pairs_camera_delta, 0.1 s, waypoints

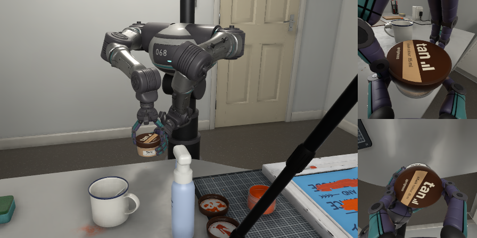R -86 56 895, 0 91 40, -99 5 -11, 64, tips 0 -37 97, 8 38 97, -8 39 97. L -87 82 910, -53 59 -61, -83 -19 53, 58, tips 0 34 96, 8 -35 97, -8 -36 97. Camera 1219, 0 -93 -36

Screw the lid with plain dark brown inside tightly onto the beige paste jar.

R: position x=-3 y=+0 z=+0 rotation rx=+0.0 ry=+25.7 rz=+9.8 grip=-15 thumb thumb_x=+0 thumb_y=+40 thumb_z=-11 index index_x=+0 index_y=-31 index_z=-4 middle middle_x=+0 middle_y=-33 middle_z=-5 | L: position x=+1 y=+0 z=+0 rotation rx=+0.0 ry=-0.8 rz=-0.3 grip=-15 thumb thumb_x=+0 thumb_y=-36 thumb_z=-10 index index_x=+0 index_y=+28 index_z=-4 middle middle_x=+0 middle_y=+28 middle_z=-5
